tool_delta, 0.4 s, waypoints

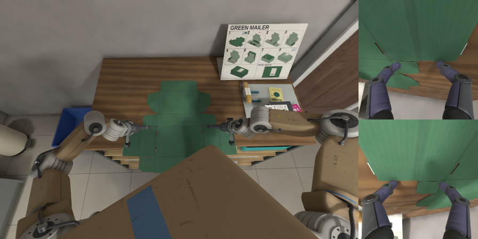R 213 785 329, -21 89 40, -98 -18 -11, 92, tips 0 -54 145, 0 54 147. L -205 786 323, 19 89 42, -98 18 7, 78, tips 0 47 146, 0 -48 147. Base. Camera 810, 0 91 42, 100 0 0

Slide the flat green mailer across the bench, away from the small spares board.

R488512478496504508501t500500501i500500500 L495498479503503498503t500503500i500500500 B500500500
